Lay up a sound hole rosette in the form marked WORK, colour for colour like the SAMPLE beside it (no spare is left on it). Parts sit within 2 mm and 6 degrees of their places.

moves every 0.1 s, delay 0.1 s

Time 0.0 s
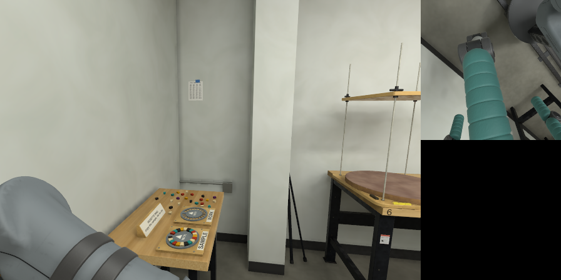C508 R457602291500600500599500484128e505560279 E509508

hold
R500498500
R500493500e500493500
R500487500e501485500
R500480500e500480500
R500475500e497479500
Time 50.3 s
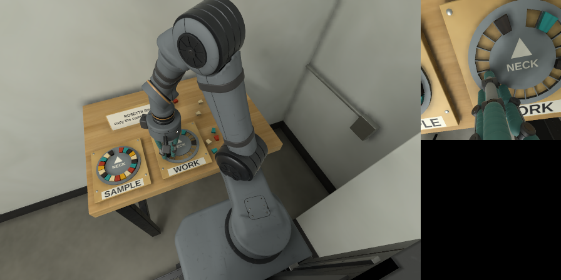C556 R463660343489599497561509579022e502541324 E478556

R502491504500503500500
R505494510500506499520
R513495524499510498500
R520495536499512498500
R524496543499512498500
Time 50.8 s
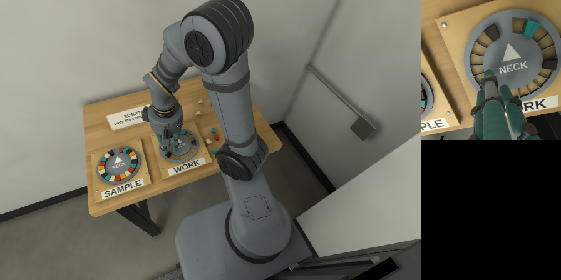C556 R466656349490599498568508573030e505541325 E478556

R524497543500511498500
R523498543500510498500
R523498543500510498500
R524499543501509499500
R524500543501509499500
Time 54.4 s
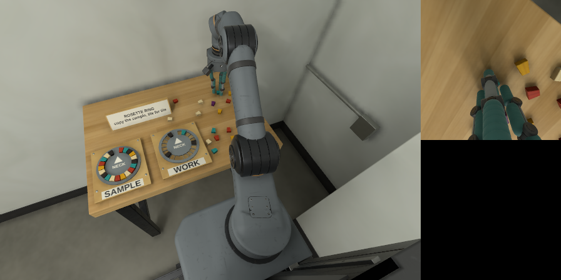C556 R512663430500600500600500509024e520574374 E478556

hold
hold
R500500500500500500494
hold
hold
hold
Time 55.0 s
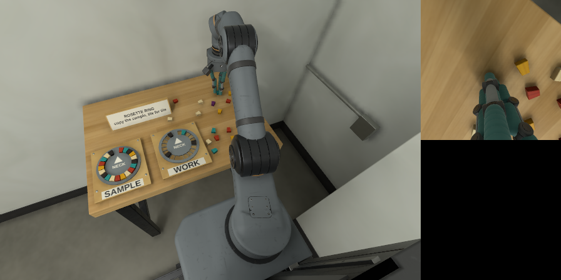C556 R512663430500600500600500509017e520574374 E478556

hold
R500495500
R499489500
R497486496500502501500
R493486490500503501500
R484486479500504502500
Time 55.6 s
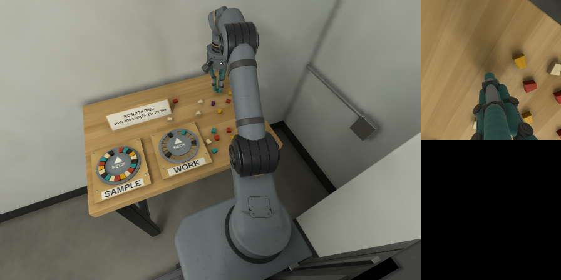C556 R512659429499600500600501507017e520572373 E478556

R475487468500505502500
R471489462500506502500
R471492461500505502500
R472495461499505502500
R470497461499505502500e492483475
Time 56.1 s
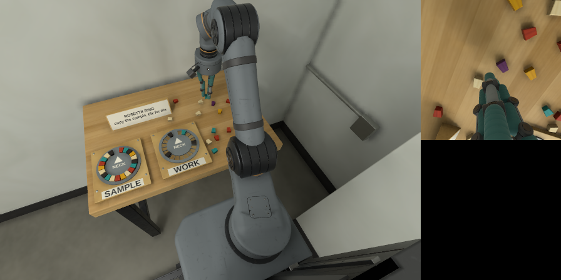C556 R496653409495600502600505496017e514554356 E478556

R470498461499505502500e492485476
R472498462499504502500
R470499462499504503500
R470500461499505502500
R471500461500505502500
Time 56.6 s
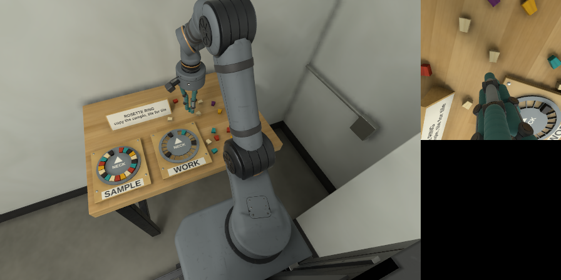C556 R479652388491600503599509487017e509546342 E478556

R470501461500504502500
R470502462499504502500
R470502462499505503500
R472503463499505503500
R474504465499505503500
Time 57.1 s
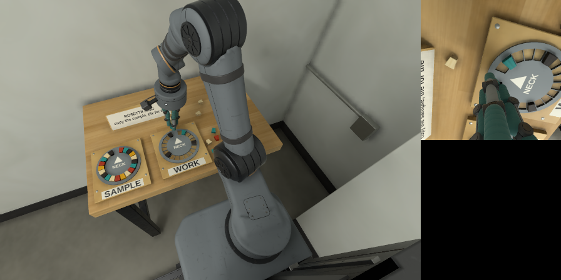C556 R465653369487599504597513479017e503543332 E478556

R480505475499505502500
R489505485500504502500
R496503493
R499501498
hold
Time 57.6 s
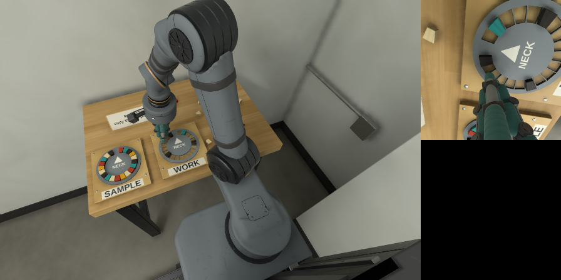C556 R457655359484599505595516472017e499541326 E478556

hold
R500504500
R500508500
R500509500
R500508500
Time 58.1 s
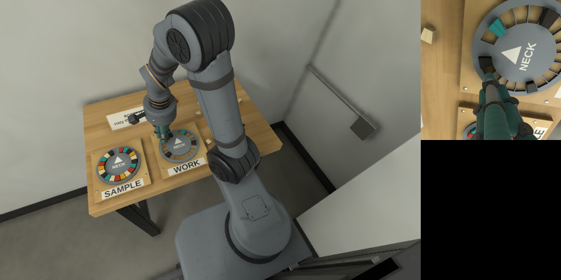C556 R457658359485599504595516472017e497542327 E478556

R500505500
R501502500
R502501499
R503500499
R503500499499500498500
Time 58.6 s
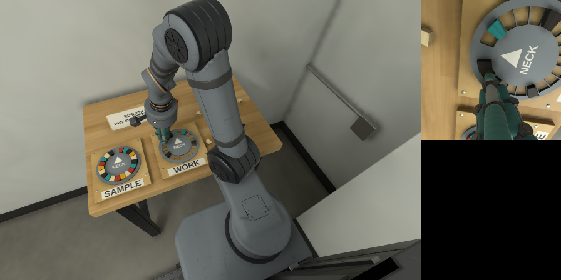C556 R458659359484599505595516472017e497542328 E478556

R502501499498500496500
R500501500498500493500
R499501501498500491500
R499501501498501492500
R499502501499501494500
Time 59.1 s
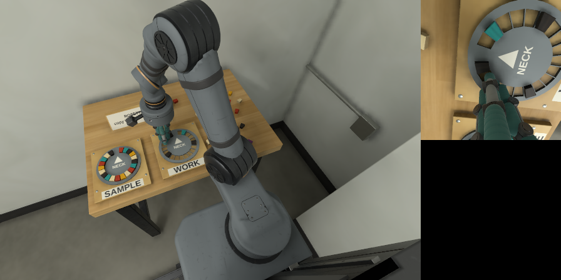C556 R458660359495600501596505472017e493544329 E478556

R499502500500500497500
R499503500
hold
hold
R500501500500500500510
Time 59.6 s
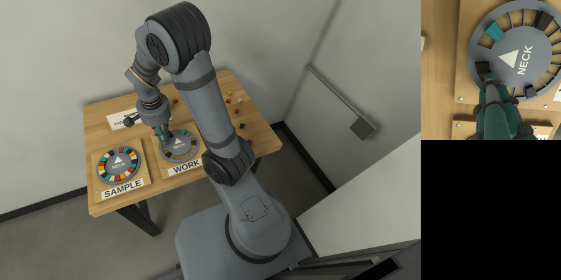C556 R457660359499600500596501472017e488545330 E478556

R500501500500500500505
hold
hold
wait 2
R500496500
R501491500500499500500
